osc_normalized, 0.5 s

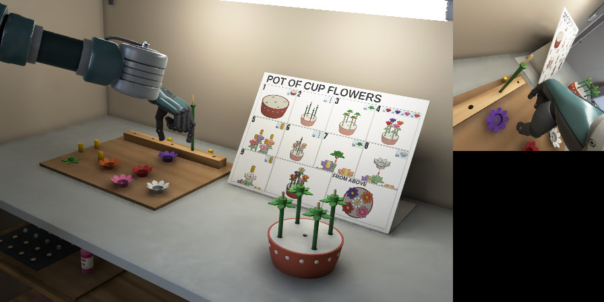R 547 -397 92, 0 -2 -100, 11 -99 2, 38, tips 15 11 124, 15 83 125, 6 44 74, -10 40 66, -22 39 59. Base. Camera -699 -898 543, 90 26 -34, 29 -96 3

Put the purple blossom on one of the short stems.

[0.161, 0.183, -0.176, 0.000, 0.007, 0.036, 0.21, 0.000, 0.000, 0.000, 0.000, 0.000, 0.000, 0.000, 0.000, 0.000, 0.000, 0.000, 0.000, 0.000, 0.000, 0.000, 0.000, 0.000, 0.000]
